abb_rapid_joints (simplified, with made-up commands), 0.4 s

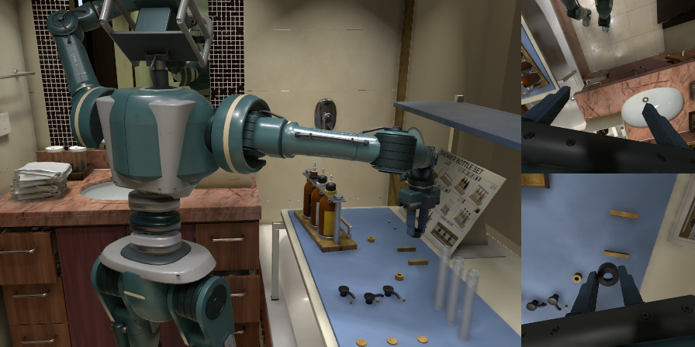R joints 65 85 -79 82 -90 76 -55, 384 -574 972, 0 -1 -100, 79 -61 1, 30. L joints -16 142 54 90 143 -109 42, 346 231 1414, 0 0 -100, 0 100 0, 110. Torso joints 495. Base. Camera -816 -667 1462, 87 41 -28, 43 -90 0
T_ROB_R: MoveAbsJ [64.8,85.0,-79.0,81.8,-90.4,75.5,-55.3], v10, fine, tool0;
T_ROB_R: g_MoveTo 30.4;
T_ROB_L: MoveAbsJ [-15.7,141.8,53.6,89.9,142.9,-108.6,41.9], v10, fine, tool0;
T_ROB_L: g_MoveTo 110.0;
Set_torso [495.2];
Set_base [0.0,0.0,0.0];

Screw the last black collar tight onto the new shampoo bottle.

T_ROB_R: MoveAbsJ [77.3,78.4,-84.1,89.3,-92.4,83.1,-69.4], v300, fine, tool0;
T_ROB_R: g_MoveTo 21.7;
T_ROB_L: MoveAbsJ [-15.7,142.1,53.7,89.2,143.0,-109.1,41.7], v10, fine, tool0;
Set_torso [491.9];
